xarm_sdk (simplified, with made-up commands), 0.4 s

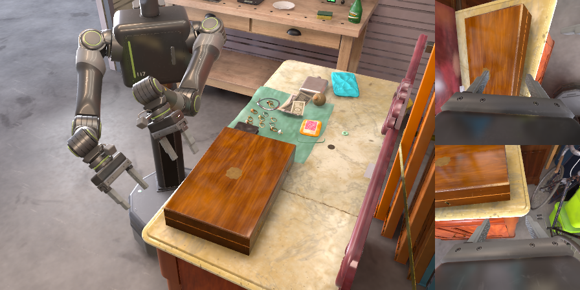R 752 -115 1066, 44 59 -68, 80 -60 0, 79. L 681 40 1142, 43 39 -82, -48 -67 -57, 82. Camera 1597 -12 1912, -76 13 -63, 18 98 -2
right.set_servo_cartesian([752.2, -115.5, 1066.3, 179.8, -47.3, 53.4])
right.set_gripper_position(613)
left.set_servo_cartesian([680.8, 39.6, 1141.6, -145.2, -5.7, -39.7])
left.set_gripper_position(631)

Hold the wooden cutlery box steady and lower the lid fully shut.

finish()
